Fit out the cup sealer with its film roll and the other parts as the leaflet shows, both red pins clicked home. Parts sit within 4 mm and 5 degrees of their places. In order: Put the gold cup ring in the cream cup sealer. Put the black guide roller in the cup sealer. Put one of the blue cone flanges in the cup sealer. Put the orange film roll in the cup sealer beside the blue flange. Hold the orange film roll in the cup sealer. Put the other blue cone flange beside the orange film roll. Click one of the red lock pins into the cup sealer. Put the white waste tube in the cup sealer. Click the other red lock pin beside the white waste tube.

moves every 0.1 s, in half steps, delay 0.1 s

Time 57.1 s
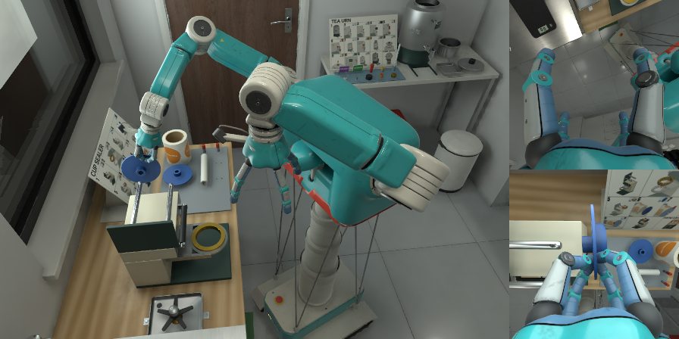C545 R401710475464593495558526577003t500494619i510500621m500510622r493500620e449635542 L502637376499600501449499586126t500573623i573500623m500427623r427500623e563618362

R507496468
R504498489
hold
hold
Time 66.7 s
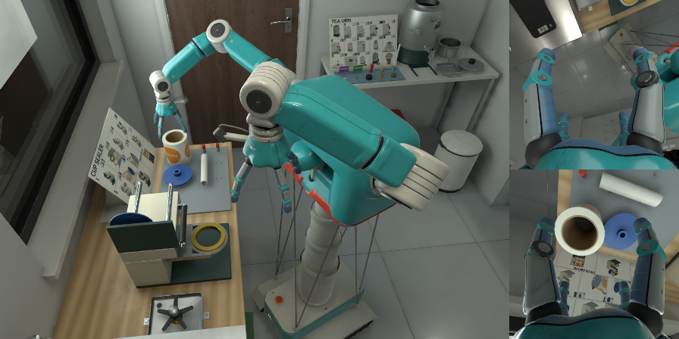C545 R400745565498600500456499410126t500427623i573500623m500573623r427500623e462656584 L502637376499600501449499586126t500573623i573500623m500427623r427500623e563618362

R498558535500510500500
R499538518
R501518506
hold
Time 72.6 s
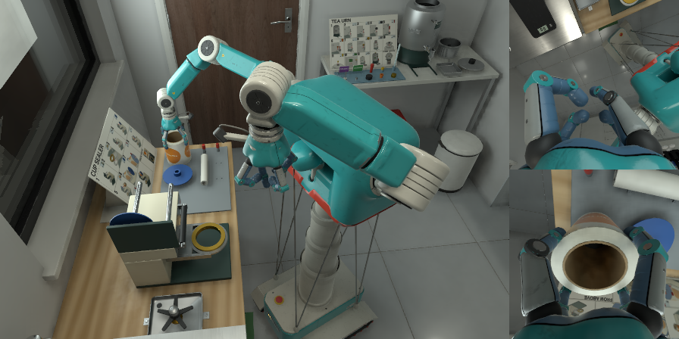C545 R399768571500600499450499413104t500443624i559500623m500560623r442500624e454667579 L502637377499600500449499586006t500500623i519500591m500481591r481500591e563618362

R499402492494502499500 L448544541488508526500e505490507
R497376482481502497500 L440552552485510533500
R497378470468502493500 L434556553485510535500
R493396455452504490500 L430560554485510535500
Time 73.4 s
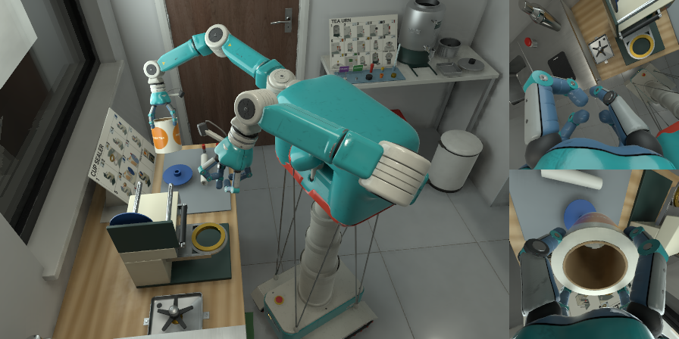C545 R396733555508585448444461427104t500443624i559500623m500560623r442500624e460660584 L473660397455588484462497592006t500500623i519500591m500481591r481500591e557619365

R489466431431506487500 L430560554483510535500
R489468423431506487500 L429560552485510535500
R493470408431506487500 L432560554485510535500
R495474393437504486500 L432558554485510535500
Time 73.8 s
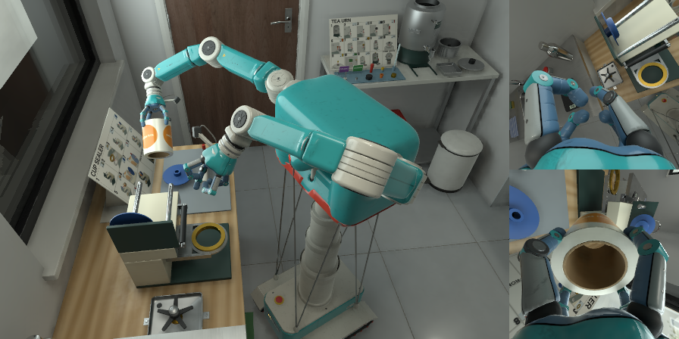C545 R393726538512548413437436456104t500443624i559500623m500560623r442500623e454670580 L457673409433571479469499595006t500500623i519500591m500481591r481500591e546621371

R499478381443504487500 L431558552485510533500
R502484374454504489500 L431556548485510533500
R506490377465504494500e478526467 L432552541486508529500
R509492381473502496500e482520464 L434548531489506522500
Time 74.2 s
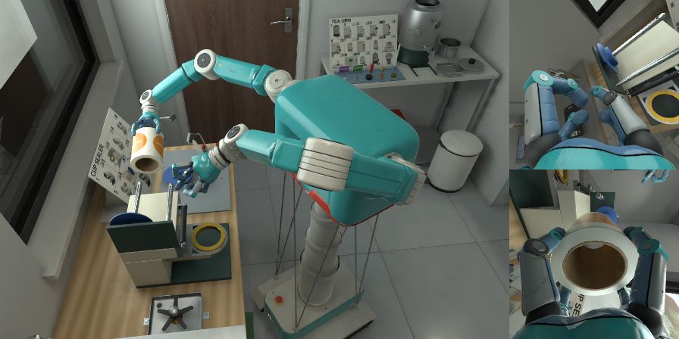C545 R392722512512512401431429483104t500443623i559500624m500559623r442500623e449679574 L441686420417551478476503597006t500500623i519500591m500481591r481500591e530628381

R511492393481502495500e482518464 L436542518493504517500e452544540
R513492403488502498500 L439536510496504511500e461540533
R514492413494500499500 L442532503e467544524
R513494417 L445530497e473544519
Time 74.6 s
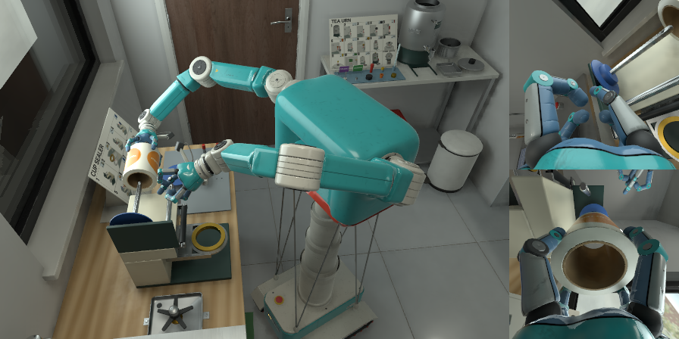C545 R394722489511500401430429493104t500442623i559500624m500559623r442500623e445682567 L426695424412542478478506597006t500500623i519500591m500481591r481500591e519638390

R513494419498500500500 L448526494500500502500
R513494419 L457522495
R513494421 L469516497
R513492421 L486506498
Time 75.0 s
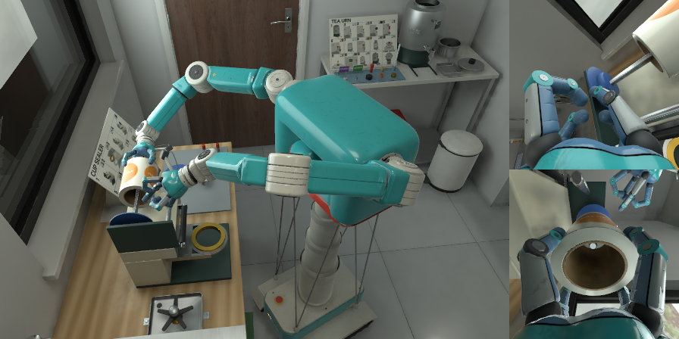C545 R395722471511500401430429492104t500442623i559500624m500559624r442500623e442684560 L415701423412541478478505597006t500500623i519500591m500481591r481500591e514648394

R514492427
R512494437
R509494456
R505494479
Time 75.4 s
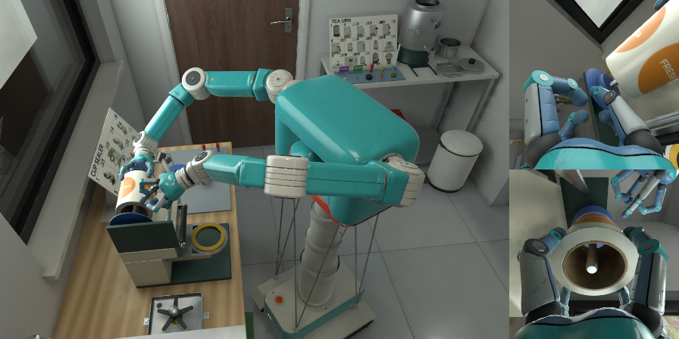C545 R397722456511500401430429492104t500442623i559500624m500559624r442500623e440686552 L414702423411541478478505597006t500500623i519500591m500481591r481500591e513650395

Ri455499493m501454493r545499493
hold
Ri455499493m501454493r545499493
R502494502496500499500i455499493m501454493r545499493
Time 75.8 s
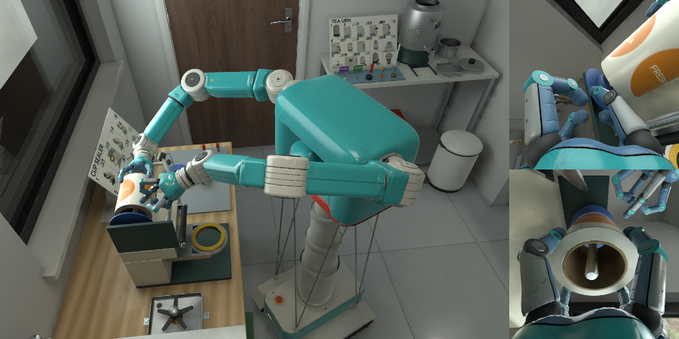C545 R397722454511500401430429492104t500442623i559500624m500559624r442500623e439686550 L414702423411541478478505597006t500500623i519500591m500481591r481500591e513650395

Ri455499493m501454493r545499493
Ri455499493r545499493
Ri455499493r545499493
Ri455498493r545498493
Ri455498493r545498493
Ri455498493r545498493
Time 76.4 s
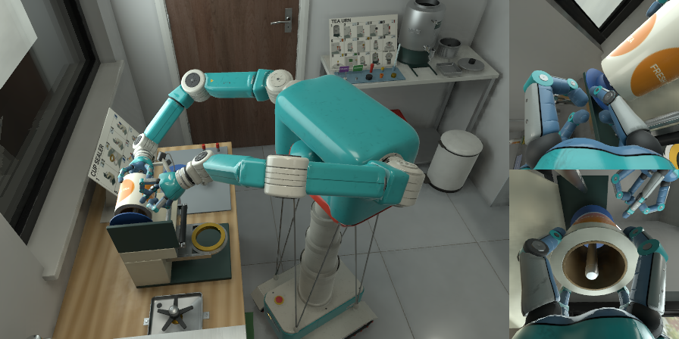C545 R397722455511499401429430493104t500442623i559500624m500559624r442500623e439687550 L414702423411541478478505597006t500500623i519500591m500481591r481500591e513650395

Ri455498493r545498493
R505492503i455498493r545498493 L505494503
Ri455498493r545498493 L505492505
Ri455498493r545498493
Ri456498493r545498493
Ri456498493r545498493
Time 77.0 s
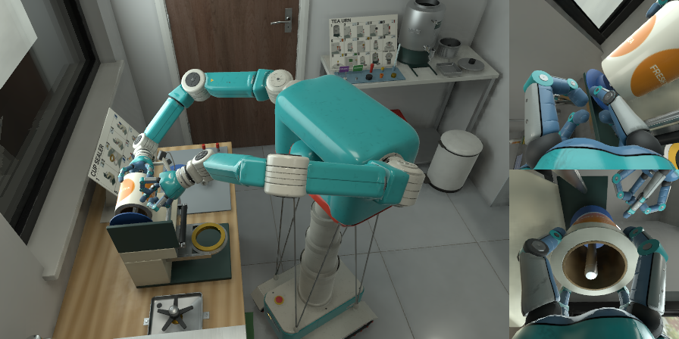C545 R397721455511499401429430493104t500442623i559500624m500559624r442500623e439686550 L414701423411541478478505597006t500500623i519500591m500481591r481500591e513649395

Ri456498493r545498493
R505496493496500501500i455498493r545498493 L502500500
R509500482i456498493r545498492 L500508498
R508502476496500501500i456498493r545498493 L497512494500500502500
R506498477i456498493r545498493 L495512495
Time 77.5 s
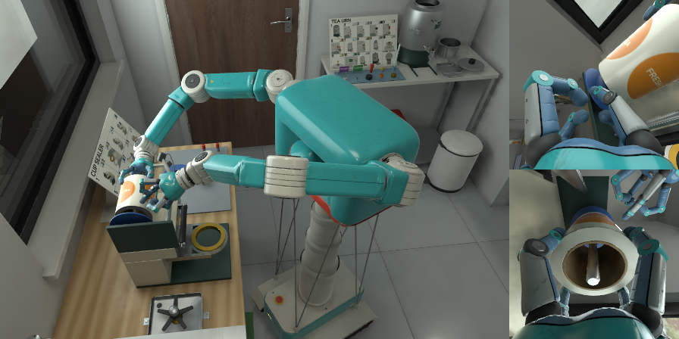C545 R398722452511498401429430493104t500442623i559500624m500559624r442500623e439687549 L414703423411541478478505597006t500500623i519500591m500481591r481500591e513650395

R507496479i456498493r545498493 L495512497
R507492479i456497493m501455493r545498492 L497512496
R507492479i456497493m501455493r545497492 L497512496
R505492479i456497493m501455493r545497493 L495512495500500502500
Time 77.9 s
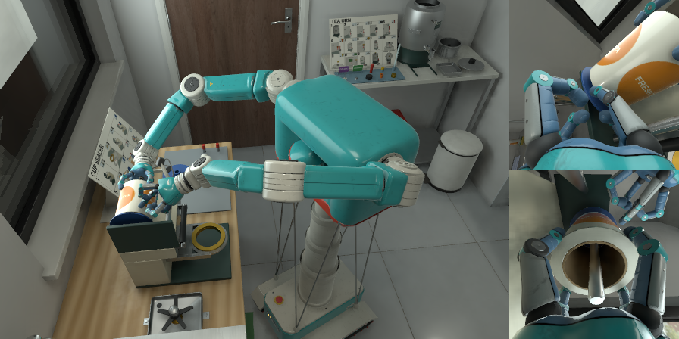C545 R399723447511498401430429494104t500442623i559500624m500559624r442500623e439689546 L412706421411540478478505597006t500500623i519500591m500481591r481500591e512653395

R504494485i456497493m501455493r545497493 L497508496
Ri456497493m501455493r545497492
R505494495i456497493m501455493r545497493
Ri456497493m501455493r545497493e499496494
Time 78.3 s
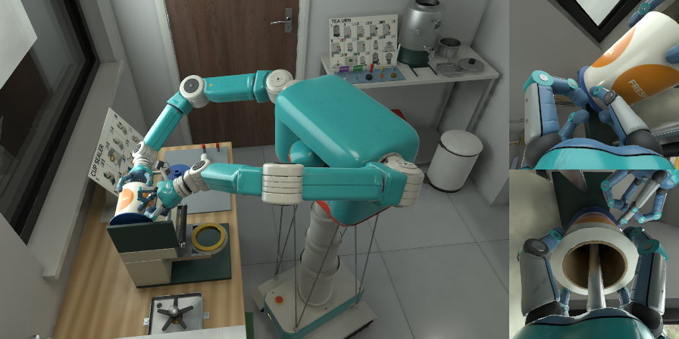C545 R399723445511498401429429494104t500442623i559500624m500559623r442500623e438689544 L411708421411540478478505597006t500500623i519500591m500481591r481500591e511655395

Ri456497493m501455493r545497493
Ri456497493m501455493r545497493
Ri456497493m501455493r545497493
Ri456497493m501455493r545497493
Ri456497493m501455493r545497493
Ri456497493m501455493r545497492
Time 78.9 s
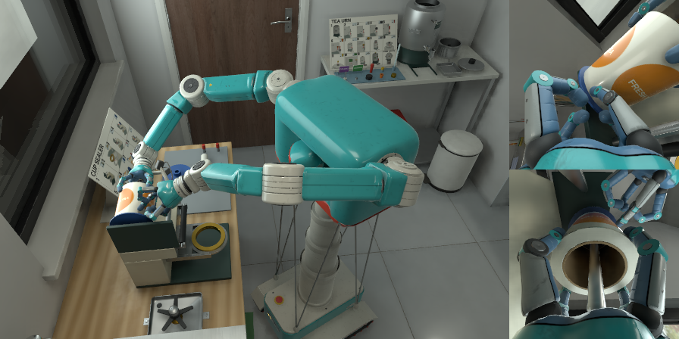C545 R399723445511498401430429494104t500442623i559500624m500559623r442500623e438688543 L411708421411540478478505597006t500500623i519500591m500481591r481500591e511655395

Ri456497493m501455493r545497492
Ri456497493m501455493r545497493
Ri456496493m501455493r545497493
Ri456496493m501455493r545496493
Ri456496493m501455493r545496492
Ri456496493m501455493r545496492
Ri456496493m501455493r545496492 L502498498
Rt500531498i456496493m501455493r545496493 L501500496
Ri456496493m501455493r545496493 L501502494
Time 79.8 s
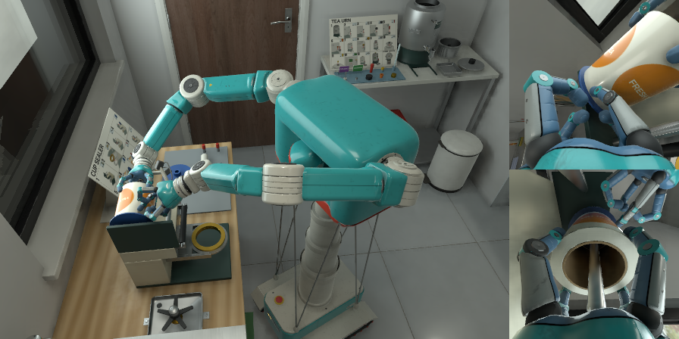C545 R399723445511498401430429494104t500442623i559500624m500559623r442500623e438688543 L411708421411540478478505597006t500500623i519500591m500481591r481500591e511655394

Ri456496493m501455493r545496492 L501500494
Ri456496493m501455493r545496492 L501500496
Ri456496493m501455493r545496492 L501502496
Ri456496493m501455493r545496492 L499504494
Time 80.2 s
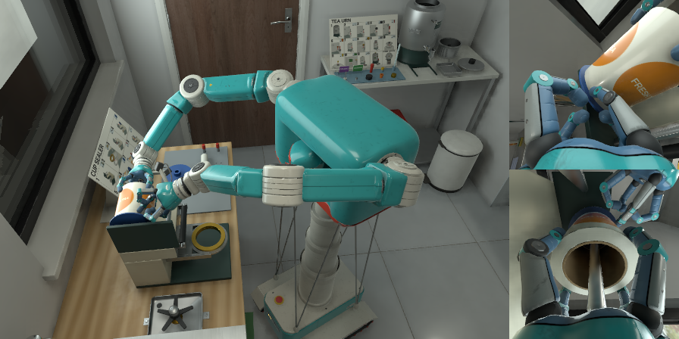C545 R399723445511498401430429494104t500442623i558500624m500559623r442500623e438688543 L411709420411540478478505597005t500499623i519500591m500481591r481500591e511656394

Rt500530498i456496493m501455493r545496493 L499504494
Ri456496493m501455493r545496492 L499504494t500502501
Ri456496493m501455493r545496492
Rt500531497i456496493r545496492 L499506494t500503502
Ri456496493r545496492
Ri456496493r545496492 Lt500504502
Ri456496493r545496492
